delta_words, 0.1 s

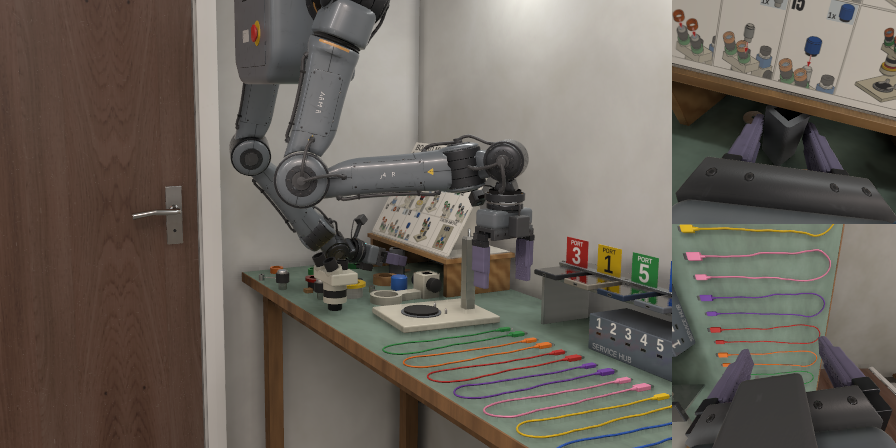R 296 334 1465, 0 100 0, -82 0 -57, 94. L 164 473 2306, 82 27 51, 53 0 -85, 55. Base. Camera 528, 0 16 99, 100 0 0

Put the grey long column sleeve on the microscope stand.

R right 0 L left 34 away 5 tipaway 0 close 10 B500500500
